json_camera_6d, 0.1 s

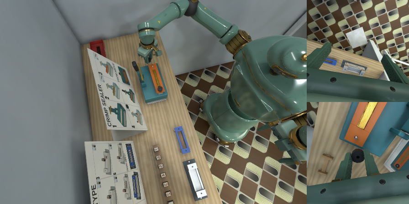R -27 -244 913, 2 36 93, -59 76 -28, 26. L 427 152 576, 2 37 93, 39 85 -35, 110. Base. Camera 876, -2 -37 -93
{"right": {"position": [-0.027, -0.244, 0.913], "rotation": [0.810, 0.541, -0.225, -0.586, 0.760, -0.282], "gripper": 0.026}, "left": {"position": [0.427, 0.152, 0.576], "rotation": [0.921, -0.369, 0.128, 0.390, 0.853, -0.346], "gripper": 0.110}, "base": [0.000, 0.000, 0.000]}

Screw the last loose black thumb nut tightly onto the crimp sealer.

{"right": {"position": [-0.023, -0.238, 0.910], "rotation": [0.867, 0.459, -0.193, -0.498, 0.812, -0.304], "gripper": 0.000}, "left": {"position": [0.427, 0.152, 0.576], "rotation": [0.921, -0.368, 0.129, 0.390, 0.853, -0.346], "gripper": 0.110}, "base": [0.000, 0.000, 0.000]}
